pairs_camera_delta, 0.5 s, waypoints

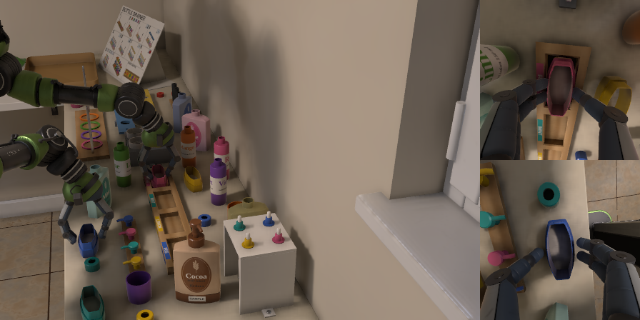R -365 178 1363, 3 97 26, -98 8 -20, 50, tips 0 -34 145, 12 33 146, -12 33 146. L -231 35 1627, -4 89 45, 96 -9 25, 32, tips 0 25 145, 12 -25 146, -12 -25 146. Base. Camera 812, 0 -89 -45

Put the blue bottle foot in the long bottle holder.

R: position x=+1 y=+0 z=-1 rotation rx=+0.0 ry=+0.5 rz=+0.2 grip=-14 thumb thumb_x=+0 thumb_y=+5 thumb_z=+0 index index_x=+0 index_y=-9 index_z=+0 middle middle_x=+0 middle_y=-5 middle_z=+0 | L: position x=+0 y=+3 z=+2 rotation rx=+0.0 ry=+0.0 rz=-0.1 grip=+17 thumb thumb_x=+0 thumb_y=+10 thumb_z=+0 index index_x=+0 index_y=-10 index_z=+0 middle middle_x=+0 middle_y=-10 middle_z=+0 | base forward=+0 left=+0 turn_left=+0.0
